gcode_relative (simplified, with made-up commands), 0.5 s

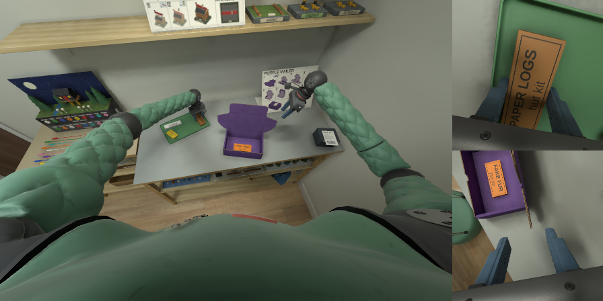R 726 -344 278, 6 34 -94, 99 -16 1, 47. L 945 174 17, 1 0 -100, -50 87 0, 49. Base. Camera 134 -6 888, 51 -2 -86, -3 -100 0

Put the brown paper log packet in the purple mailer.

T2 G91 G1 X-31.4 Y-6.3 Z42.7 A0.1 B0.2 C3.3 S46.9
